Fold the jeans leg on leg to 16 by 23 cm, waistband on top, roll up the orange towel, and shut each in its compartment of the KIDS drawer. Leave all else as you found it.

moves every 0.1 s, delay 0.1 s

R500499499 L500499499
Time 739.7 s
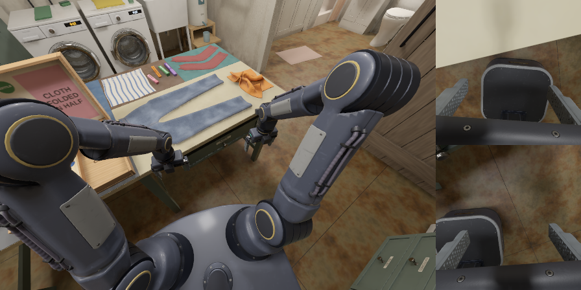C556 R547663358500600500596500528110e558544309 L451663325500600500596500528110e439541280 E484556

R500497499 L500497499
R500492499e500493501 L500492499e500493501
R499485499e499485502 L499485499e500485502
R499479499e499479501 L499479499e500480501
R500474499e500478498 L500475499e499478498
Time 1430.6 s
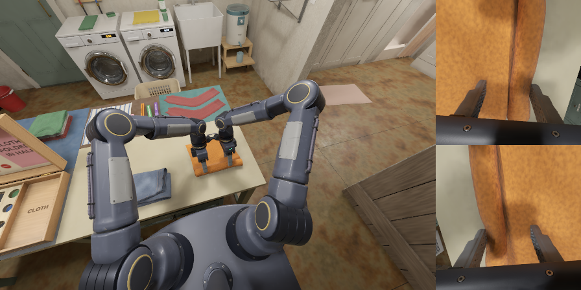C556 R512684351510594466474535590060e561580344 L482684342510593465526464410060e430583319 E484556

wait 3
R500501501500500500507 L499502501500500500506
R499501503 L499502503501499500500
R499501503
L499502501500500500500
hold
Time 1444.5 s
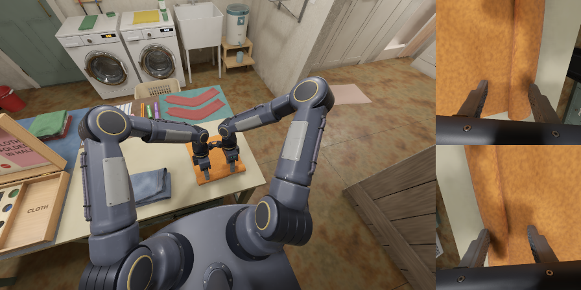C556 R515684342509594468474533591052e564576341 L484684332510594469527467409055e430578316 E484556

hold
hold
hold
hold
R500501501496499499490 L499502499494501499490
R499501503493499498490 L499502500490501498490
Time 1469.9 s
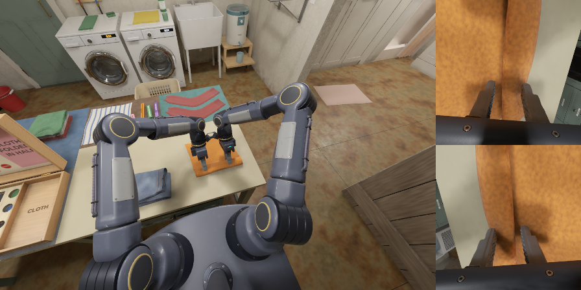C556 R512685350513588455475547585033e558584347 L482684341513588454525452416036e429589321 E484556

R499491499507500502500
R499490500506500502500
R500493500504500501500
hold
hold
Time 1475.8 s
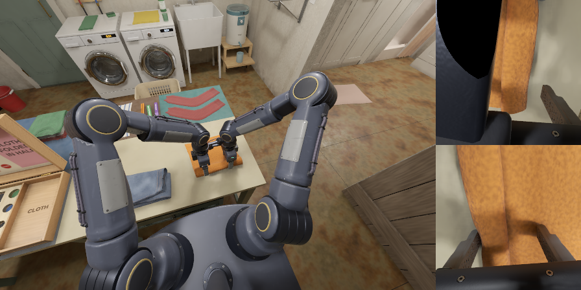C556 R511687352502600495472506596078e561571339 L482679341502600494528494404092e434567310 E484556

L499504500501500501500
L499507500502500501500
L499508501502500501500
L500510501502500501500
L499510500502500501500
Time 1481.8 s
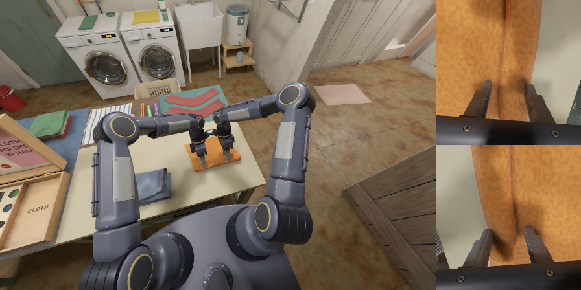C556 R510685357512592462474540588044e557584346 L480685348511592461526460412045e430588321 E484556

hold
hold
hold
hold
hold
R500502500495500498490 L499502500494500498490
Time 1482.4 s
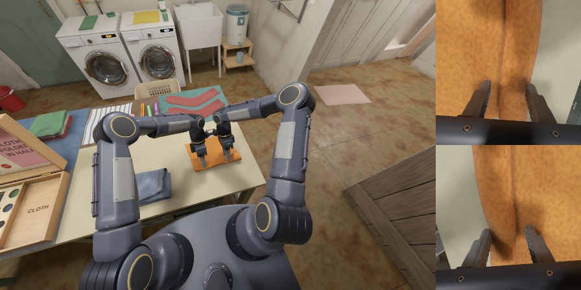C556 R510685357512591461474541588047e557584347 L480685348511592462526460412048e430588321 E484556

R499501502490500497490 L498501501490500496490
R499502502492500498490 L498502501492500497490
R499502500496500499500 L499503500
R500501498499500500503
R500502498500500500500
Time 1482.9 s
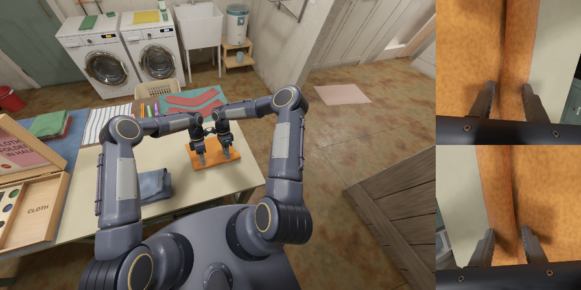C556 R510684357514587452476550583036e555588349 L480684349514587453525451416038e430593322 E484556

hold
R500502499
hold
L500502498500500500503
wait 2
R499502501497500499492 L500502499496501499496
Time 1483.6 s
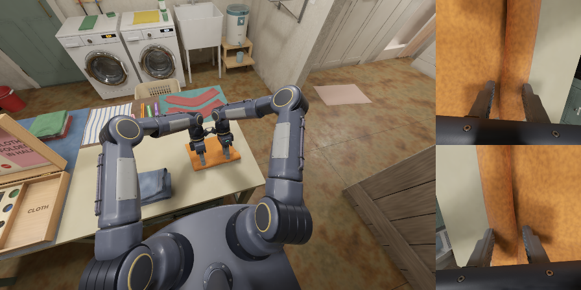C556 R510684357514587453476550583039e555588349 L480684349514588454525452416038e430593323 E484556

R499502502495500499500 L499502501493501498500
R499503502496500499500
L499504500498500499500
R500503500500500500504 L500503498
R500501498500500500503
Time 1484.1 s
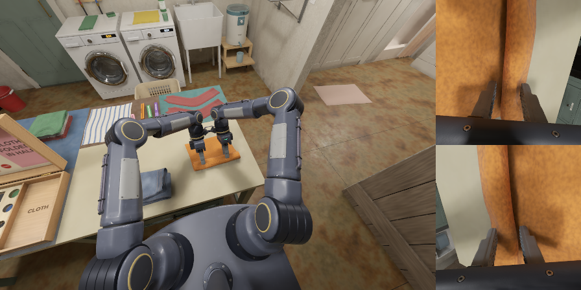C556 R510685358515584448476554581030e553591350 L479684349515584448523446419033e431597324 E484556

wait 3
R500502499
hold
hold
R500497500503501501500e506498498
R500493500506501502500
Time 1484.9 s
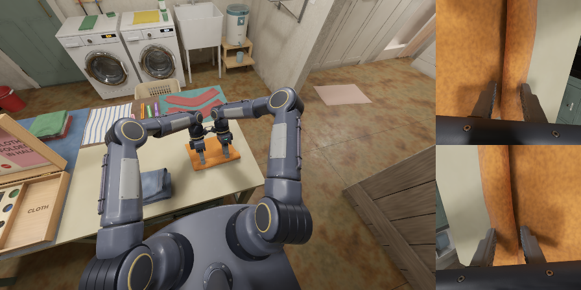C556 R510684358515584448476554581033e553591350 L479684349515584448523446419033e431597324 E484556

R500489500507500502500
R499488500507500502500
R499492500
R500497499
hold
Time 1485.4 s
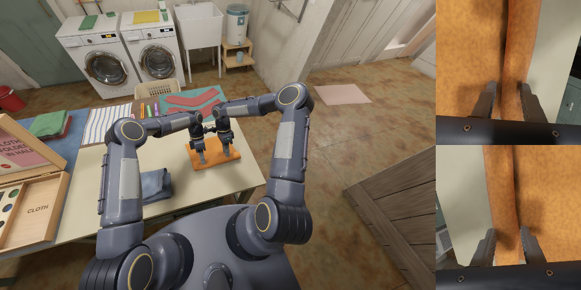C556 R510680359512589457475545586033e557584347 L479684349515584448523446419033e431597324 E484556

hold
hold
R500498499508500502540
R500497498515500504540
R501496497517500505540
R501496497517500505540
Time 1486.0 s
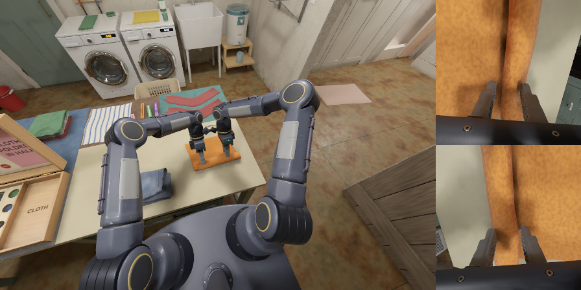C556 R510679358510594466474535590033e559579344 L479684349515584448523446419033e431597324 E484556

R500496497517500505540
R500496497517499505540
R500496498511499503535
hold
hold
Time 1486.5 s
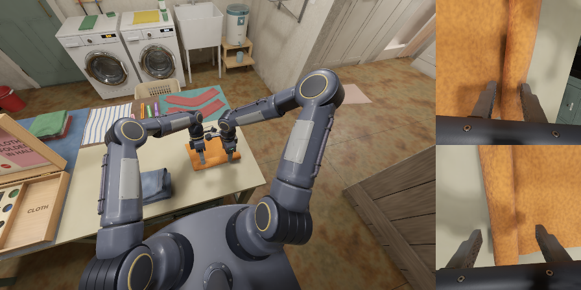C556 R510678357502600494472506596073e563567336 L479684349515584448523446419033e431597324 E484556

hold
hold
hold
R499502500500500500490
R499505501
R498508503501500501500
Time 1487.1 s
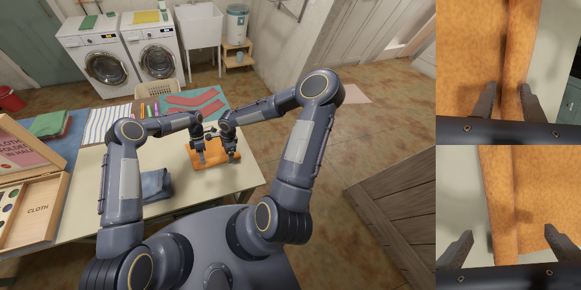C556 R510678358502600494472506596098e562568336 L479684349515584448523446419033e431597324 E484556

R498510503502500501500
R499511502502501500500
R498510502502500500500
R499511501
R499511500501500501500
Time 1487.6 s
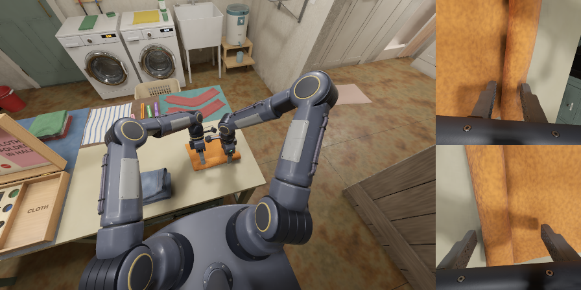C556 R509683359501600497472503596088e561570338 L479684349515584448523446419033e431597324 E484556

R500508500
R500506499
R500503499
hold
hold
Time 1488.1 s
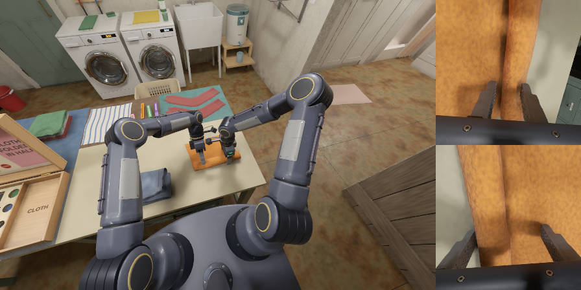C556 R509687360500600498472502596088e560573340 L479684349515584448523446419033e431597324 E484556

R499500501498500498493
R499499502496500498500
hold
R500501499498500499490
R500501499
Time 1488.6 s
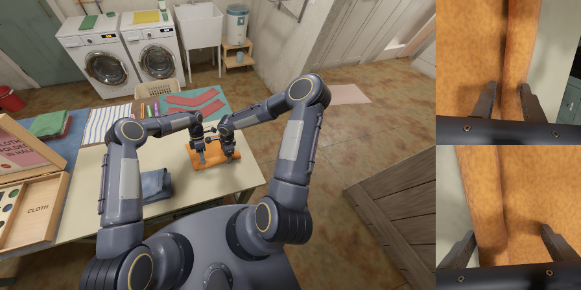C556 R509687361501600495472505596083e560574341 L479684349515584448523446419033e431597324 E484556

R500500499499500499503
hold
R500501498
Re503504502
hold
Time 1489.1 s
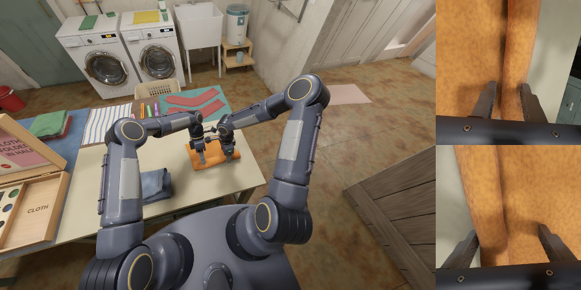C556 R509687361502600495472506596081e559574341 L479684349515584448523446419033e431597324 E484556

hold
L500497498502500501500
L499492498505500501500
L499489499507500502500
L499488500507500502500e495486495
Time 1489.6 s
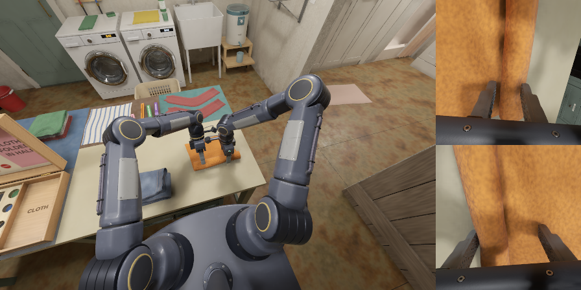C556 R509687361502600495472506596081e560574341 L479683349514586451524449417034e430594323 E484556

L500491500504500501500
hold
hold
hold
L500498499508500502540
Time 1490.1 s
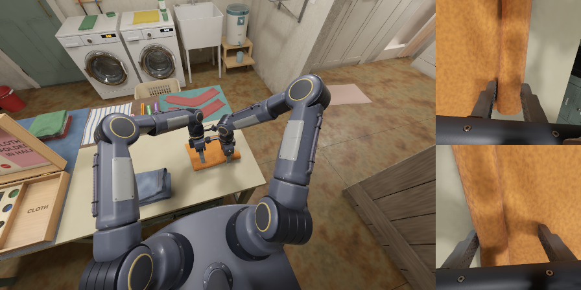C556 R509687361502600495472506596081e560574341 L479680349512589456525454414034e429590321 E484556

L500497498515500504540
L501496497518500505540
L500497498518500505540
L500496498517500505540
L500495498516499505537
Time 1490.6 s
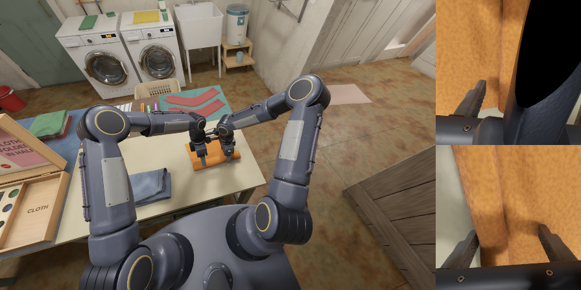C556 R509687361502600495472506596081e560574341 L479678349505598482527481406068e429577316 E484556

L501496498511500503500
L500498499504500501500
R500501499
hold
hold
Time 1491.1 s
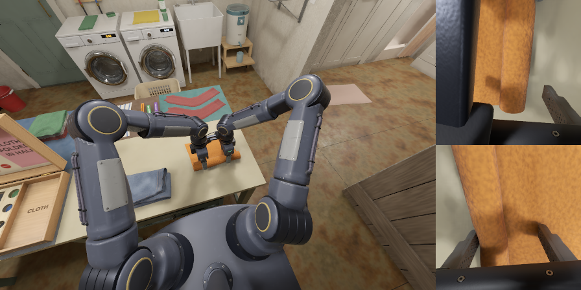C556 R509687361502600495472506596081e560574341 L480677349502600494528494404098e432570312 E484556

hold
L500503499501500500488
L499505500
L499508500501500500500
L499510501502500500500
L499511501
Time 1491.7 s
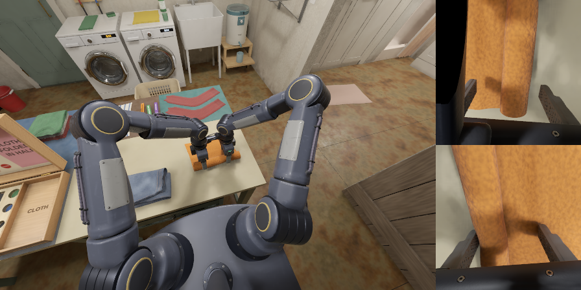C556 R509687361502600495472506596081e560574341 L479680349502600495528495404086e432571313 E484556

L499511500502500501500
L499511500
L500511500
L500509500501500500500
L500506499
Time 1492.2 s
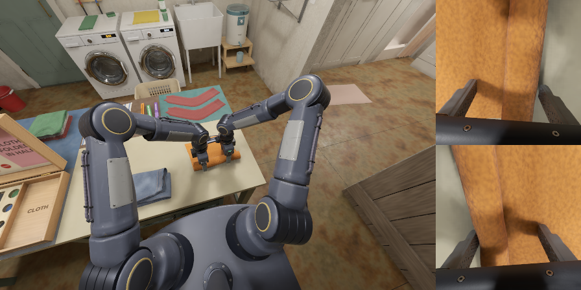C556 R509687361502600495472506596081e560574341 L479686350501600498528498404086e435574315 E484556

L500503499
hold
hold
L499500500497501499493
L499499502495501498500
hold
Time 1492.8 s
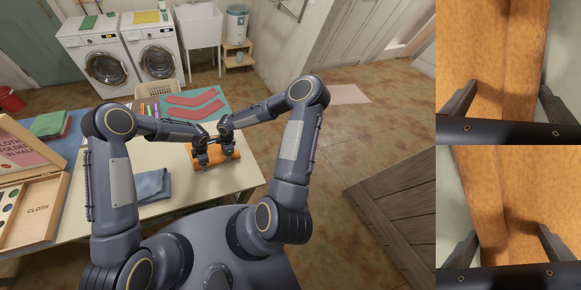C556 R509687361502600495472506596081e560574341 L479687350501600497528497404086e435575315 E484556

L499500500498500500490
L499500499499500500500
hold
hold
L500501498
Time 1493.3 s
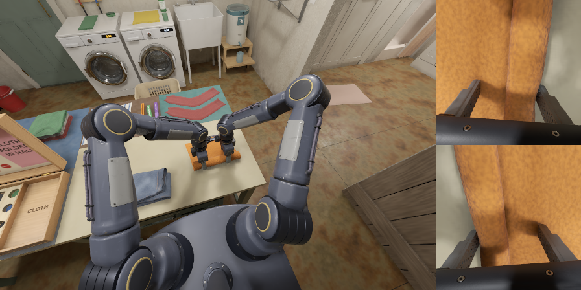C556 R509687361502600495472506596081e560574341 L479687351502600494527494404076e433576316 E484556

hold
L500500498500500500503
hold
R500501499499500500490 L499500499498500500493
R500499500495500499490 L499499500494500499500
R500498502491500498490 L498498501490500497500
R500498502492500498500 L498499501492500497490
